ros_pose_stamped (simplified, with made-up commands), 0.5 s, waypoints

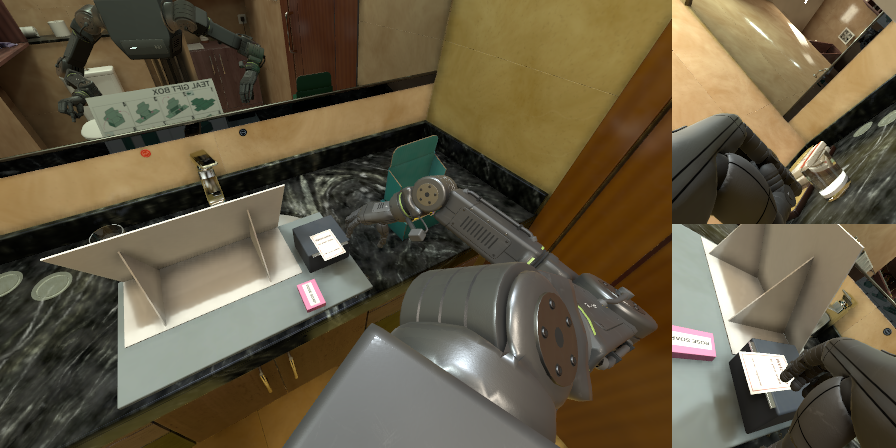R 321 -472 142, 14 4 -99, 94 31 15, 64, tips 13 1 105, 17 78 106, 3 78 105, -11 78 103, -23 79 90. L 465 240 136, 70 3 -71, -71 -3 -70, 0, tips 18 -36 68, 15 -37 103, 5 -37 63, -8 -34 56, -19 -33 50. Base. Head -53 45. Camera 100 -66 647, 43 -56 -71, -80 -60 0
right_pose: {position: {x: 0.3206, y: -0.4716, z: 0.1417}, orientation: {x: 0.583, y: 0.809, z: 0.058, w: 0.047}}
right_gripper: {position: 0.0638}
right_thumb: {thumb_x: 0.0127, thumb_y: 0.0014, thumb_z: 0.1046}
right_index: {index_x: 0.0174, index_y: 0.0779, index_z: 0.1056}
right_middle: {middle_x: 0.0031, middle_y: 0.0777, middle_z: 0.1052}
right_ring: {ring_x: -0.0107, ring_y: 0.0778, ring_z: 0.1026}
right_little: {little_x: -0.0229, little_y: 0.0792, little_z: 0.0901}
left_pose: {position: {x: 0.4654, y: 0.2401, z: 0.1359}, orientation: {x: -0.666, y: 0.641, z: -0.264, w: 0.274}}
left_gripper: {position: 0.0000}
left_thumb: {thumb_x: 0.0176, thumb_y: -0.0363, thumb_z: 0.0677}
left_index: {index_x: 0.0153, index_y: -0.0368, index_z: 0.1034}
left_middle: {middle_x: 0.0052, middle_y: -0.0369, middle_z: 0.0629}
left_ring: {ring_x: -0.0081, ring_y: -0.0337, ring_z: 0.0555}
left_little: {little_x: -0.0189, little_y: -0.0328, little_z: 0.0502}
base: {forward: 0.0000, left: 0.0000, turn_left: 0.000}
head: {pan: -0.923, tilt: 0.785}

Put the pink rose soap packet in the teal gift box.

right_pose: {position: {x: 0.3674, y: -0.3428, z: 0.1228}, orientation: {x: 0.288, y: 0.958, z: 0.011, w: 0.005}}
right_gripper: {position: 0.0644}
right_thumb: {thumb_x: 0.0127, thumb_y: 0.0013, thumb_z: 0.1046}
right_index: {index_x: 0.0174, index_y: 0.0782, index_z: 0.1057}
right_middle: {middle_x: 0.0039, middle_y: 0.0776, middle_z: 0.1051}
right_ring: {ring_x: -0.0108, ring_y: 0.0777, ring_z: 0.1026}
right_little: {little_x: -0.0229, little_y: 0.0793, little_z: 0.0902}
left_pose: {position: {x: 0.4657, y: 0.2400, z: 0.1357}, orientation: {x: -0.666, y: 0.642, z: -0.264, w: 0.273}}
left_thumb: {thumb_x: 0.0181, thumb_y: -0.0374, thumb_z: 0.0675}
left_index: {index_x: 0.0152, index_y: -0.0382, index_z: 0.1035}
left_middle: {middle_x: 0.0050, middle_y: -0.0364, middle_z: 0.0630}
left_ring: {ring_x: -0.0079, ring_y: -0.0336, ring_z: 0.0556}
left_little: {little_x: -0.0187, little_y: -0.0328, little_z: 0.0509}
base: {forward: 0.0000, left: 0.0003, turn_left: 0.000}
head: {pan: -0.922, tilt: 0.785}
